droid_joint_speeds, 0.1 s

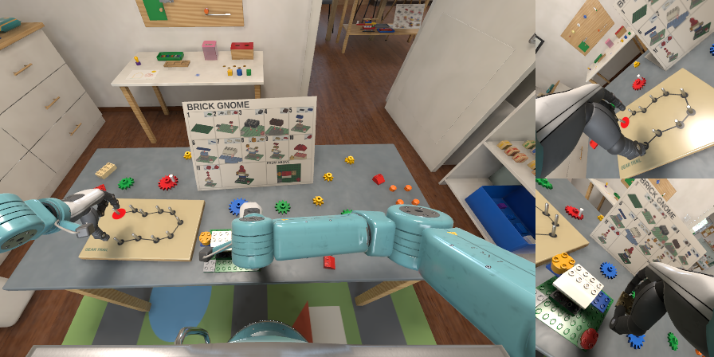R joints 56 8 -89 110 13 -101 89, 374 43 111, 0 0 -100, 100 4 0, 16, tips 18 25 107, 17 67 108, 6 45 63. L joints -23 73 7 128 34 -57 54, 390 399 144, 0 1 -100, -99 -15 0, 49, tips 15 -3 124, 16 -90 125, 6 -43 74. Torso joints 321. Base. Head 0 52. Camera 139 0 630, 62 0 -78, 0 -100 0

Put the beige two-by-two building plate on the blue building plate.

[-0.12, -0.14, -0.10, -0.31, -0.14, 0.19, 0.04, 0.99, 0.000, 0.000, 0.000, 0.000, 0.000, 0.000, 0.000, 0.000, 0.000, 0.02, 0.00, -0.02, 0.00, 0.00, -0.01, 0.00, 0.49, 0.000, 0.000, 0.000, 0.000, 0.000, 0.000, 0.000, 0.000, 0.000, 0.000, 0.000, 0.000, 0.00, 0.00, 0.00]
